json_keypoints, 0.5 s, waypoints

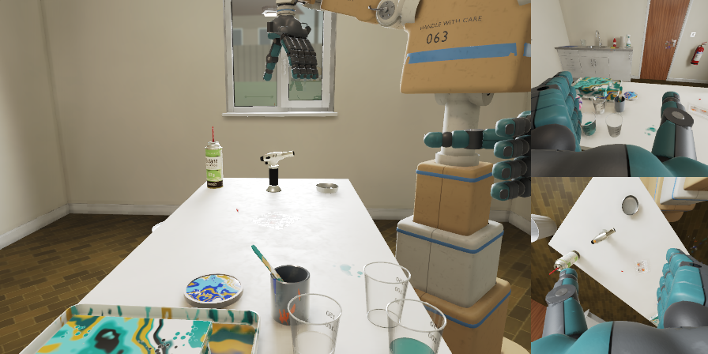R 352 -443 436, 0 0 -100, 0 100 0, 156, tips 0 -96 181, 43 93 184, 14 93 184, -14 93 184, -43 93 184. L 621 265 280, 80 -60 -7, -60 -80 2, 156, tips 0 97 180, 43 -93 183, 14 -93 183, -14 -93 183, -43 -93 183. Camera 1227 492 365, -63 -75 -22, -77 64 -1
{"right": {"points": [352.1, -442.4, 556.4, 352.0, -530.8, 436.5, 351.9, -354.4, 436.3], "thumb": [0.0, -95.8, 180.6], "index": [42.7, 92.8, 183.7], "middle": [14.2, 92.8, 183.7], "ring": [-14.2, 92.8, 183.7], "little": [-42.7, 92.8, 183.7]}, "left": {"points": [525.0, 336.9, 288.8, 568.4, 194.6, 282.1, 673.6, 336.2, 278.4], "thumb": [0.0, 96.6, 180.2], "index": [42.7, -93.4, 183.4], "middle": [14.2, -93.4, 183.4], "ring": [-14.2, -93.4, 183.4], "little": [-42.7, -93.4, 183.4]}}

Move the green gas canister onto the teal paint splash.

{"right": {"points": [359.6, -467.5, 526.2, 342.2, -528.6, 396.8, 373.1, -373.2, 417.9], "thumb": [0.0, -84.8, 180.6], "index": [42.7, 80.1, 183.7], "middle": [14.2, 80.1, 183.7], "ring": [-14.2, 80.1, 183.7], "little": [-42.7, 80.1, 183.7]}, "left": {"points": [525.2, 336.8, 288.2, 568.6, 194.5, 281.6, 673.8, 336.1, 277.8]}}
